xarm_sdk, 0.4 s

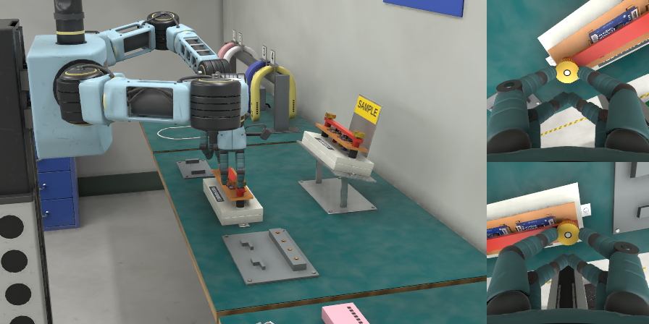R 395 -98 902, 0 0 -100, -19 -98 0, 21, tips 19 -18 130, 19 19 130, -19 5 126, -19 -4 126. L 394 97 901, 0 0 -100, -51 -86 0, 21, tips 19 17 129, 19 -20 130, -19 -5 126, -19 5 126. Base. Camera 80 -1549 1436, 22 92 -31, 97 -23 0
right.set_servo_cartesian([394.5, -98.0, 901.8, 179.7, 0.0, -10.8])
right.set_gripper_position(160)
right.move_thumb(19.1, -18.2, 129.5)
right.move_index(18.6, 19.1, 130.1)
right.move_middle(-18.6, 5.1, 126.2)
right.move_ring(-18.6, -4.4, 126.3)
left.set_servo_cartesian([393.9, 97.0, 901.0, 179.8, -0.2, -30.9])
left.set_gripper_position(158)
left.move_thumb(18.9, 17.5, 129.3)
left.move_index(18.6, -19.5, 130.3)
left.move_middle(-18.6, -4.5, 126.2)
left.move_ring(-18.6, 5.0, 126.0)
base.move(0.0, 0.0, 0.0)

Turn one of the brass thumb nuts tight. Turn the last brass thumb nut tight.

right.set_servo_cartesian([403.9, -85.4, 902.2, 179.6, 0.1, -62.0])
right.set_gripper_position(49)
right.move_thumb(19.0, 10.1, 114.4)
right.move_index(18.6, -23.0, 102.1)
right.move_middle(-18.6, -23.0, 103.8)
right.move_ring(-18.6, 24.0, 103.8)
left.set_servo_cartesian([404.3, 105.8, 901.4, 179.8, -0.4, -66.4])
left.set_gripper_position(47)
left.move_thumb(18.8, -9.5, 114.9)
left.move_index(18.6, 24.0, 100.9)
left.move_middle(-18.6, 23.8, 103.7)
left.move_ring(-18.6, -23.0, 104.1)
base.move(0.1, 0.0, 0.0)
